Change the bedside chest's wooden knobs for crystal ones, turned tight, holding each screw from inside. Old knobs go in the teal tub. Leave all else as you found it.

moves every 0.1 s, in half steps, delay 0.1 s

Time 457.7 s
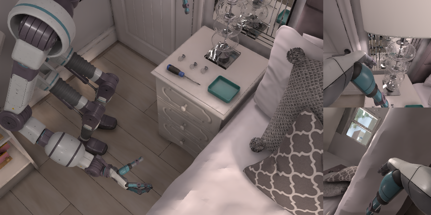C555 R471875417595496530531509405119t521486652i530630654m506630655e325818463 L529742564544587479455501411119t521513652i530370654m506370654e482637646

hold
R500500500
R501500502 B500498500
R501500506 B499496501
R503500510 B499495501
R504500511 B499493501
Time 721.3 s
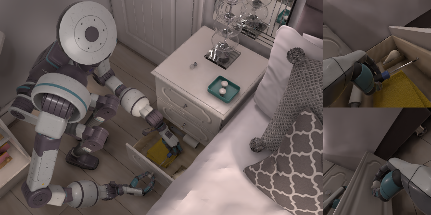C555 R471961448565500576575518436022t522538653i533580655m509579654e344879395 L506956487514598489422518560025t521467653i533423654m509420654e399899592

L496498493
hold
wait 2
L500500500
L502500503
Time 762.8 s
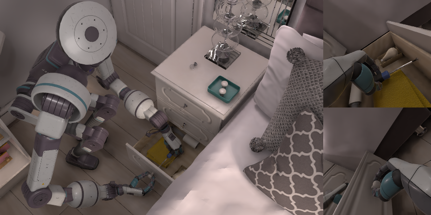C555 R471961448565500576575518436021t522538653i533580655m509579654e344879395 L506956486502600499421502562025t521466653i533423654m509420654e407901587

L498498497
hold
hold
L499500503
L502502508
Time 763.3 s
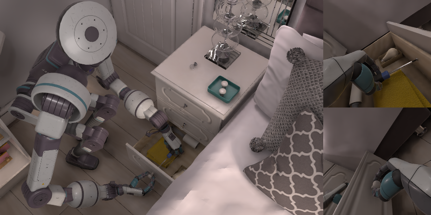C555 R471961448565500576575518436021t522538653i533580655m509579654e344879395 L506956486502600499421502562025t521466653i533423654m509420654e406901587

L502506508
L498510505
L496510505
L496510505
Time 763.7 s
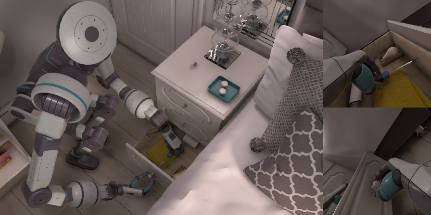C555 R471961448565500576575518436021t522538653i533580655m509579654e344879395 L506957488502600499421502562025t521466653i533423654m509420654e406901588

L497506504
hold
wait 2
L497500499
L496500497
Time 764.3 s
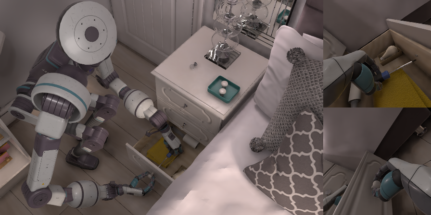C555 R471961448565500576575518436021t522538653i533580655m509579654e344879395 L506958488502600499421502562025t521466653i533423654m509420654e405901588

hold
L497498495
L497500495
L495500496e501500502
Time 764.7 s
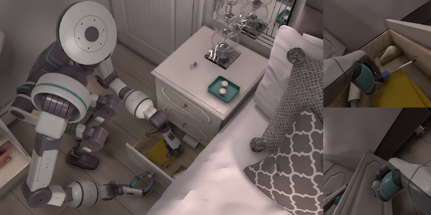C555 R471961448565500576575518436021t522538653i533580655m509579654e344879395 L505958487502600499421502562025t521466653i533423654m509420654e405901587

L495500496e502500503
L497498495
L497500495
L495500496
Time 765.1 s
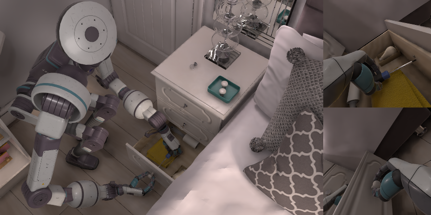C555 R471961448565500576575518436021t522538653i533580655m509579654e344879395 L504958487502600499421502562025t521466653i533423654m509420654e405901587

L500500500
hold
hold
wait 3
L499500503494500494500
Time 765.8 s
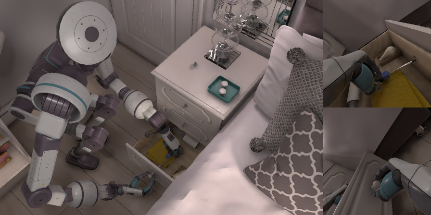C555 R471961448565500576575518436021t522538653i533580655m509579654e344879395 L504958487502600499421502562025t521466653i533423654m509420654e405901587

L499500507488500486500
L500500509484500484500
L502498508487500484500
L504496503492500490500
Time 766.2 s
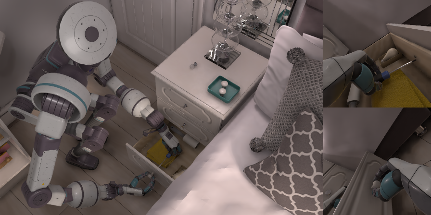C555 R471961448565500576575518436021t522538653i533580655m509579654e344879395 L505958488512599490422516561025t521466653i533423654m509420654e400899592

L508490498
L507490496
L504492495
L499496494
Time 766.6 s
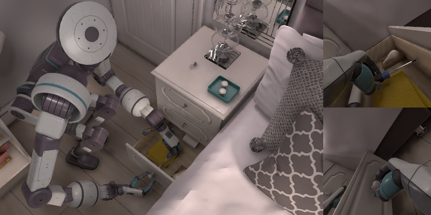C555 R471961448565500576575518436021t522538653i533580655m509579654e344879395 L506957487514598488422518561025t521466653i533423654m509420654e400899592

L496498493
hold
hold
hold
L501500502
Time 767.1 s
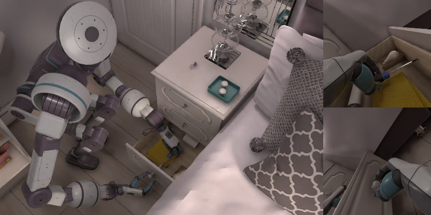C555 R471961448565500576575518436021t522538653i533580655m509579654e344879395 L506956487514598489422518560025t521466653i533423654m509420654e400899591

L502502503
L501502502
L498500497
hold
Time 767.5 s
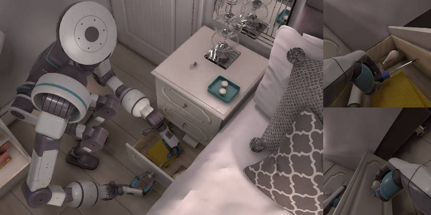C555 R471961448565500576575518436021t522538653i533580655m509579654e344879395 L506957486514598488422518561025t521466653i533423654m509420654e400899591

hold
hold
L498500501497500499500
L497500499495500496500t503461485
L495500498494500494500
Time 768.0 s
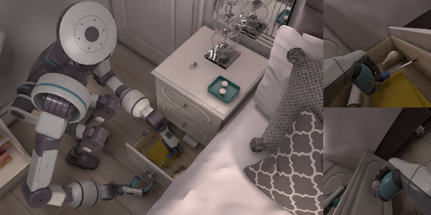C555 R471961448565500576575518436021t522538653i533580655m509579654e344879395 L506956486515598487423520560025t521466653i533423654m509420654e399899592

L495500498494500494500
L496500500494502494500
L497500499494502494500
L496500497
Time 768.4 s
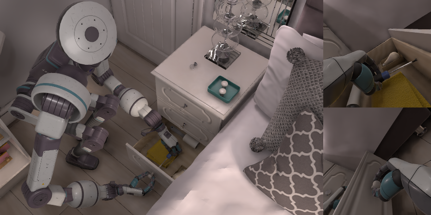C555 R471961448565500576575518436021t522538653i533580655m509579654e344879395 L505956486519597484424525560025t521466653i533423654m509420654e396899593

hold
hold
L504498503506500506500
L506498503510500513500
